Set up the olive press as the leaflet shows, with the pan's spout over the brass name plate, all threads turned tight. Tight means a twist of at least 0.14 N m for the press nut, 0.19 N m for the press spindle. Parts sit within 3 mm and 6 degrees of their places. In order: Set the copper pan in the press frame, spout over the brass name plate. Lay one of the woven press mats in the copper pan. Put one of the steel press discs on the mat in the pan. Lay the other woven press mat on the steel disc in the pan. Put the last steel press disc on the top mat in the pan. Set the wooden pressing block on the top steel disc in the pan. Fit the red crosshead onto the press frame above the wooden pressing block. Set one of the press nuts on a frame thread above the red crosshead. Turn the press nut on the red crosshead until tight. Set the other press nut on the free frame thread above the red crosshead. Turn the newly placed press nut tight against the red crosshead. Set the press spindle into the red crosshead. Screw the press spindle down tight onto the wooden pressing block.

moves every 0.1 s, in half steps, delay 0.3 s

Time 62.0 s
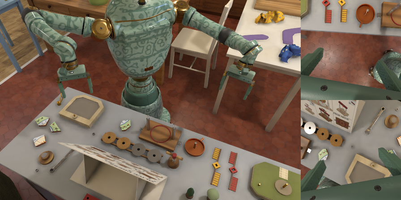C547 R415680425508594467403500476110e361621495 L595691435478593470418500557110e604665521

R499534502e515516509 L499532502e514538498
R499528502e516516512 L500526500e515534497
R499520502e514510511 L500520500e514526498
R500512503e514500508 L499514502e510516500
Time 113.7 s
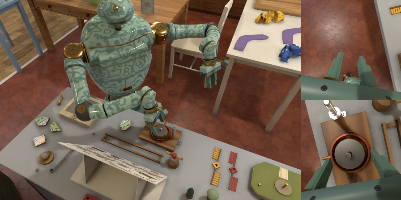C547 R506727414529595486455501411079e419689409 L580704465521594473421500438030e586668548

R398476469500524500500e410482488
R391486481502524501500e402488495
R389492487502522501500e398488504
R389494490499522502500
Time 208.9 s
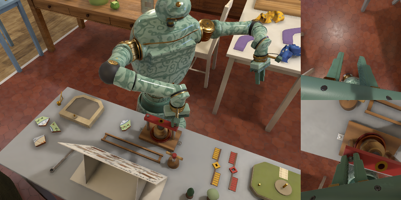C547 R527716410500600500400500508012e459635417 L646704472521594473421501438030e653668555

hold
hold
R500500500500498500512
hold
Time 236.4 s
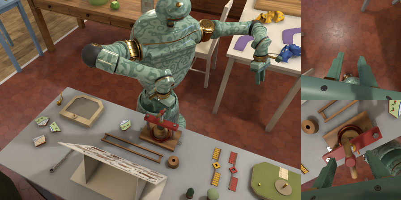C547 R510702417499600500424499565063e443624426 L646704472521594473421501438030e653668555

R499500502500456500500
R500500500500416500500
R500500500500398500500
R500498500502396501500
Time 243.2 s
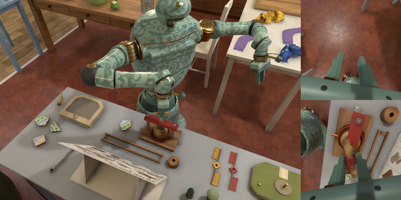C547 R510703417500600500485500401021e439642419 L646704472521594474421501438030e653668555

R499500502498606499500
R499500502498606499500
R499500502498606499500
R499500502498606499500
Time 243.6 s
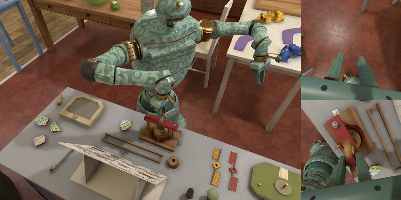C547 R510704417500600500426500433021e439638421 L646704472521594474421501438030e653668555

R499500502498606499500e507480508
R499500502498606499500
R499500502498598499500
R499500502498562499500
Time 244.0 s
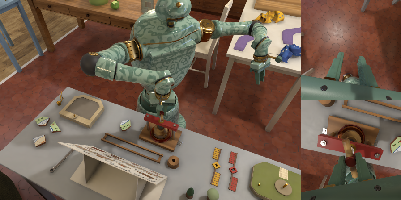C547 R510704417500600500400500505021e440632423 L646704472521594474421501438030e653668555

hold
hold
hold
R499500502498500499540
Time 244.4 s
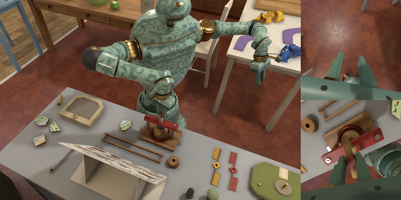C547 R510704417500600500425500566021e442627425 L646704472521594474421501438030e653668555

R499500502498500499540
R499500502498500499540
R500498500500498500540
R500498500500498500536
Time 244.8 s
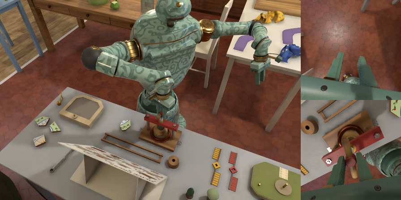C547 R510704417500600500425500566055e442627425 L646704472521594474421501438030e653668555

hold
R499500502500478500500
R500500503499436502500
R500500500499404502500
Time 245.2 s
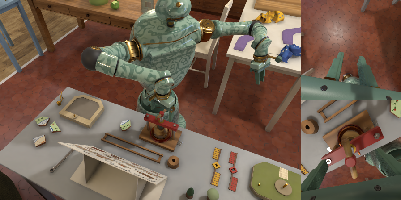C547 R510704417500600500425500566099e442627425 L646704472521594474421501438030e653668555

R500500500502394501500
R500500500502394501500
R499500502500396500500
R499500502500396500500
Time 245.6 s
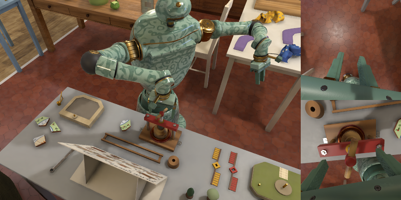C547 R510704417500600499402500521099e441631423 L646704472521594473421500438030e653668555

R499498502499394502500
R500500500499394502500
R500500500500394503500
R500500500502396501500
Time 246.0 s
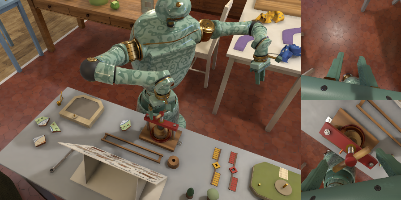C547 R510704417500600499416500446099e439638421 L646704472521594473421500438030e653668555

R499500502502396501500
R499500502500394500500
R500500500500394500500
R500500500499394502500
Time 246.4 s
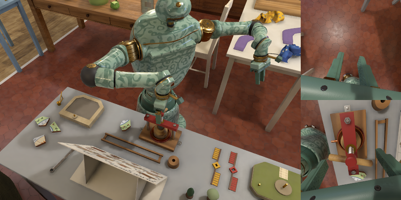C547 R510704417500600500479500402099e438644419 L646704472521594474421500438030e653668555

R500498500499394502500
R499498502500396500500
R499500502500396500500
R499500502500394500500
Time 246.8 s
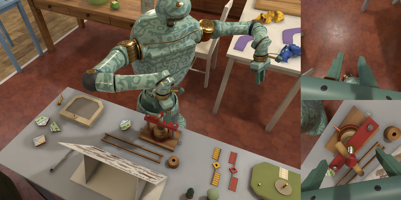C547 R510704417500600499563500422099e438651417 L646704472521594474421501438030e653668555

R502500501500394500500
R502498501500396500500
R500498500499394502500
R499500502499394502500
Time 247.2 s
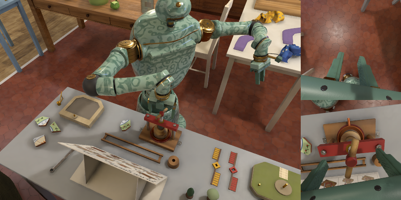C547 R510704417500600499598500479099e438656417 L646704472521594474421501438030e653668555

R499500502502396501500
R499500502502396501500
R500500500500394500500
R500498500500394500500
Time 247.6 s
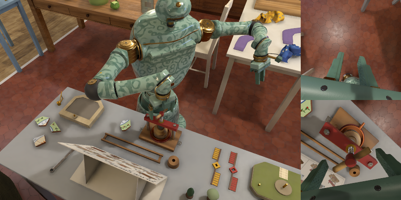C547 R510704417500600499584500554099e439661416 L646704472521594474421501438030e653668555

R499498502500394500500
R499500502500396500500
R500500500500396500500e506520499
R500500500500394500500
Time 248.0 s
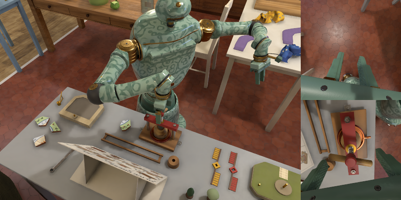C547 R510704417500600499511501599099e441669415 L646704472521594474421500438030e653668555

R500498500500394500500
R499500502502418501500
R499500502500460500500
hold
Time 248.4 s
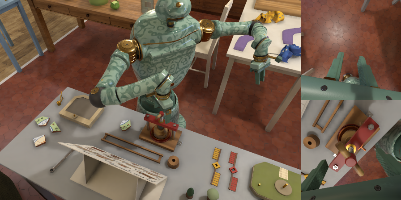C547 R510704417501600499438501578099e442674415 L646704472521594474421500438030e653668555

hold
hold
R500498500499502502460
R500498500500500500460
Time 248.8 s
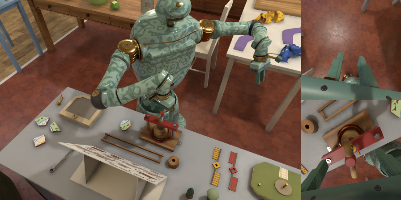C547 R510704417501600499425501566099e443675415 L646704472521594473421501438030e653668555

R500500503500500500460
R499500502500500500460
R500498500500500500462
R500498500
hold
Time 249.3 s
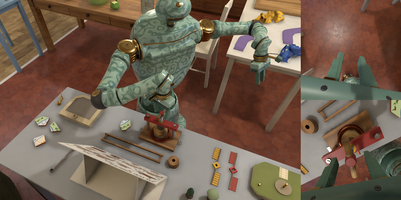C547 R510704417500600499425501566053e443675415 L646704472521594474421501438030e653668555

hold
R499500502500524500493
R499500502500566500504
R499500502500596500500
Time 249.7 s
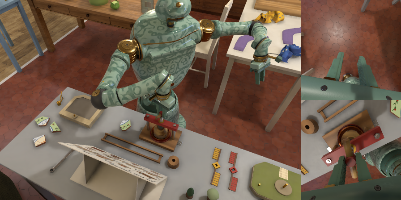C547 R510704417500600499425501566021e443675415 L646704472521594474421501438030e653668555

R499500502500606500500
R499500502500606500500
R499500502500608500500
R499500502500608500500
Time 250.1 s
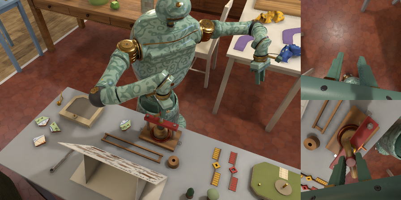C547 R510704417500600499476501597021e441670415 L646704472521594474421501438030e653668555

R499500502500606500500
R499500502500606500500
R499500502500606500500
R500500503500606500500
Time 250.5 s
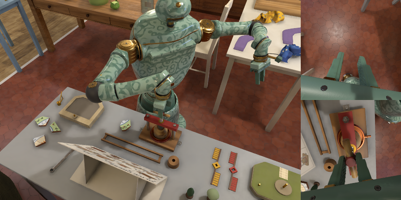C547 R510704417500600499544500590021e440665416 L646704472521594474421501438030e653668555

R500500503500606500500
R500500503500606500500
R500500503500606500500
R500500503498606499500
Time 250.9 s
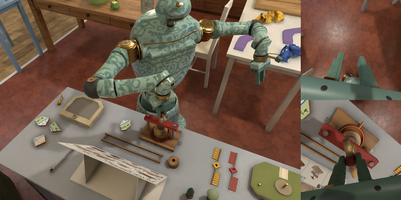C547 R510705417500600500597500523021e439657416 L646704472521594474421501438030e653668555

R500500503498606499500
R500500503500606500500
R500500503498606499500
R500500503498606499500
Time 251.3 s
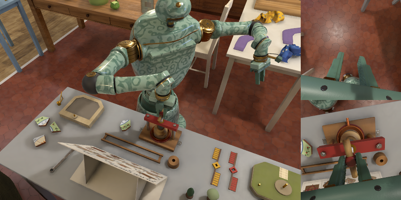C547 R510705417500600499590500456021e438653417 L646704472521594474421501438030e653668555

R500500503498606499500
R502500501498606499500
R502500501498606499500
R502500501498604499500
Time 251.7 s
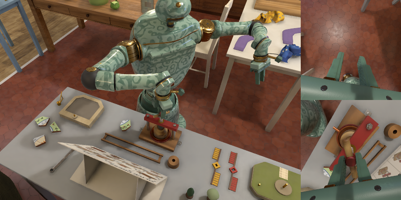C547 R510705417500600500522500403021e438646418 L646704472521594474421501438030e653668555

R502500501498606499500
R502500501498606499500
R502500501498606499500
R500500500498606499500
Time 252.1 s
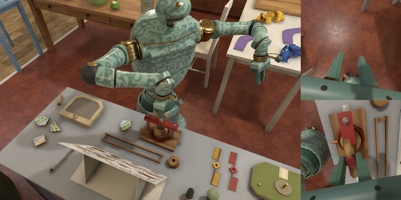C547 R510706417499600500456500410021e439642419 L646704472521594474421501438030e653668555

R500500500498606499500
R500500500497606500500
R500500500497606500500
R500500500497606500500
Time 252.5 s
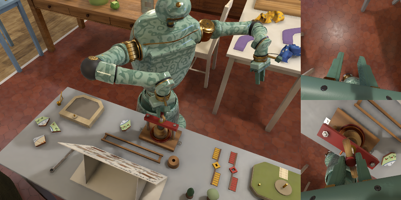C547 R510706417500600501405500469021e440636421 L646704472521594474421501438030e653668555

R500500500497606500500
R500500500497582500500
R500500500497540500500
hold
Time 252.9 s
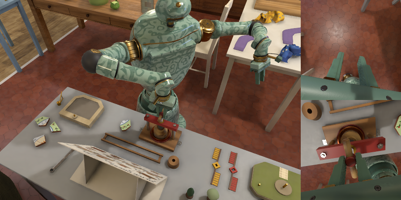C547 R510706417500600500416500554021e443628424 L646704472521594474421501438030e653668555

hold
R500498500498500499540
R500498500498500499540
R499500502500500500540
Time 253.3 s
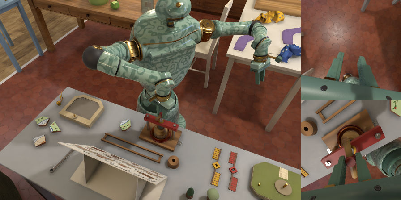C547 R510706417499600500427500568021e443626425 L646704472521594474421501438030e653668555

R499500502500500500539
hold
hold
R500498500499492502500
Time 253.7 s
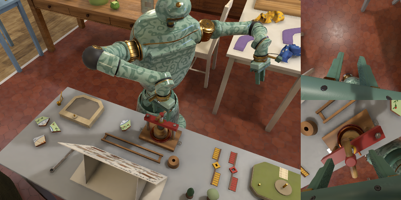C547 R510706417500600500427500568088e443626425 L646704472521594473421501438030e653668555

R500498500499456502500
R499500502500418500500
R499500502502398501500
R499500502502394501500
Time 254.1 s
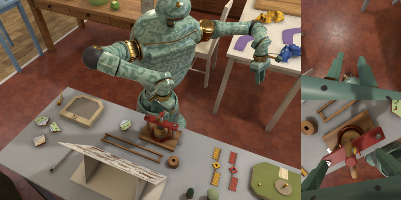C547 R511706417499600499423500564100e443626425 L646704472521594473421501438030e653668555

R500500500502394501500
R500500500500394500500
R500500500500394500500
R499500502500394503500
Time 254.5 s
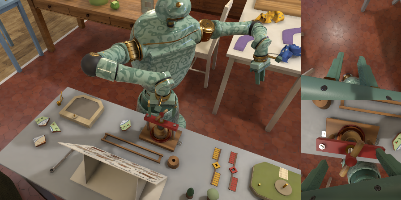C547 R510706417500600500401500485100e440634422 L646704472521594473421500438030e653668555

R499500502500396503500
R499500502500396500500
R499500502500394500500
R500500500502394501500
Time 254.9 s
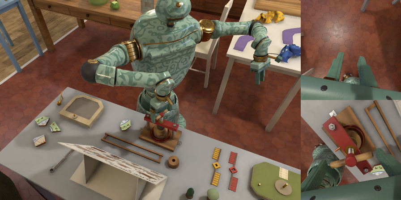C547 R510706417499600499434499425100e439639420 L646704472521594474421501438030e653668555

R500500500502394501500
R500500500500394500500
R499500502500394500500
R499498502499396502500
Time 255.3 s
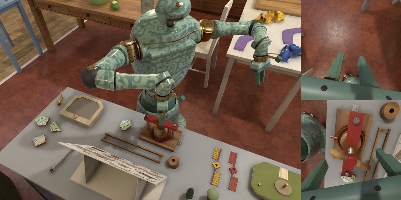C547 R510706417500600500506500400100e439646418 L646704472521594473421501438030e653668555

R500498500499396502500
R499500502500394500500
R499500502502394501500
R499500502502396501500
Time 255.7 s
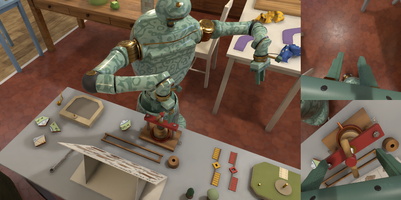C547 R510706417500600499575500433100e438651417 L646704472521594474421501438030e653668555

R502500501500396500500
R500500500500394500500
R499498502500394500500
R499498502500394500500
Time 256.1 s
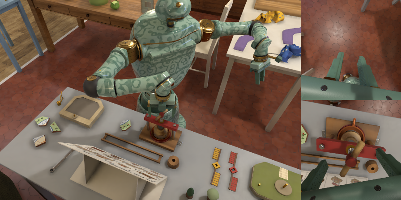C547 R510706417500600500599500515100e439659416 L646704472521594474421500438030e653668555

R500500500500394500500
R500500500502396501500
R499500502502396501500
R499500502500394500500
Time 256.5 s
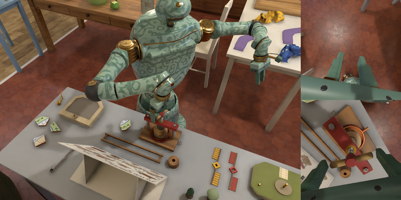C547 R510706417500600499566501575100e439663416 L646704472521594473421500438030e653668555

R499498502500394500500
R500498500500396500500
R500500500500396500500
R500500500500402500500
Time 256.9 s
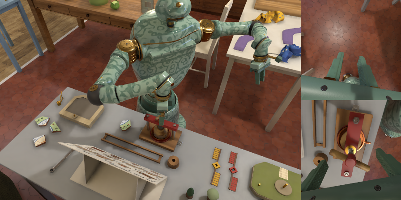C547 R510706417500600499494500600100e440669415 L646704472521594474421500438030e653668555

R499500502500438500500
R499500502500478500500
hold
R500498500
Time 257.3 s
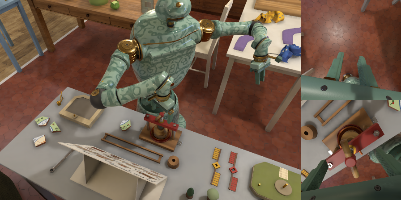C547 R510706417500600499428501569100e442676416 L646704472521594474421501438030e653668555

R500498500500500500460
R500498500500500500460
R499500502500500500460
R500500503500500500460
R499500502500500500460
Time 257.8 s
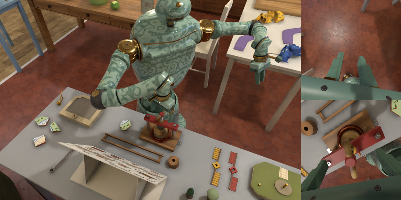C547 R510706417500600499426501568085e442676416 L646704472521594474421501438030e653668555

R500498500500500500462
hold
hold
R499498502500508500500
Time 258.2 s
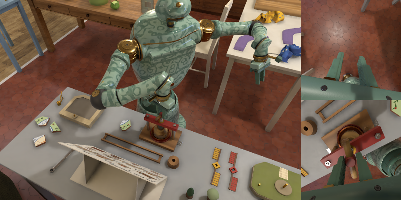C547 R510706417500600499426501568021e442676416 L646704472521594474421501438030e653668555

R499498502500544500493
R499500502500584500504
R499500502500602500500
R499500502500606500500
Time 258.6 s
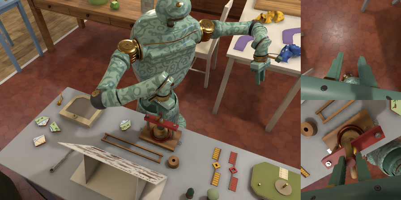C547 R510706417500600499431501572021e442675415 L646704472521594474421501438030e653668555

R499500502500608500500
R499500502500608500500
R499500502499606502500
R499500502499606502500
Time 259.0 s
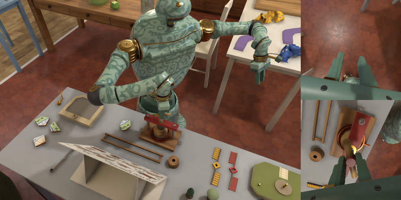C547 R510706417500600500508500600021e440668416 L646704472521594474421501438030e653668555

R500500500500606500500
R500500500500606500500
R500500500500606500500
R502500501500606500500
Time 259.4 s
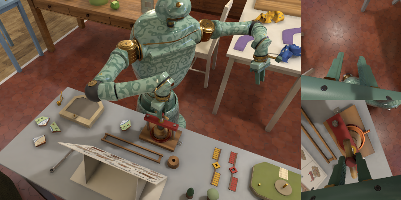C547 R510707417500600500570500572021e439663416 L646704472521594474421501438030e653668555

R502500501497606500500
R500500500498606499500
R500500500500606500500
R502500501500606500500
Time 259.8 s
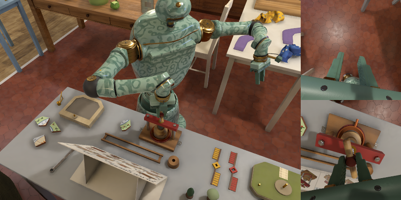C547 R510707417500600500600500501021e438657416 L646704472521594474421501438030e653668555

R502500501498606499500
R502500501498606499500
R502500501498606499500
R502500501498606499500
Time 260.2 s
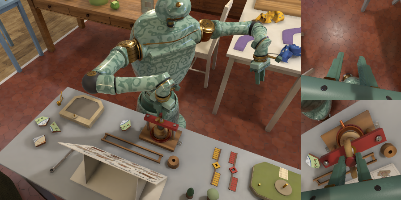C547 R510707417500600500571500430021e438652417 L646704472521594474421501438030e653668555

R502500501498606499500
R502500501498606499500
R502500501498606499500
R502500501498606499500
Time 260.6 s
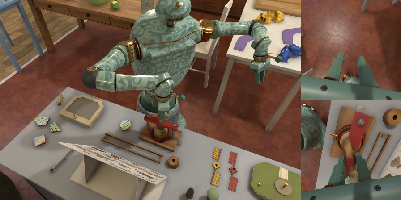C547 R510707417500600500501500400021e439647418 L646704472521594474421501438030e653668555

R502500501497606500500
R502500501497606500500
R502500501498606499500
R502500501498606499500
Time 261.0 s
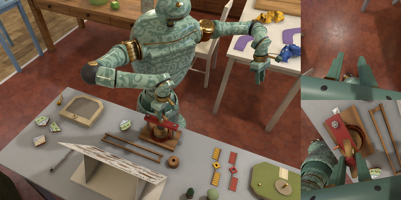C547 R510708417500600500429500429021e439641419 L646704472521594474421501438030e653668555

R502500501497604500500
R502500501497606500500
R502500501498606499500
R502500501498598499500
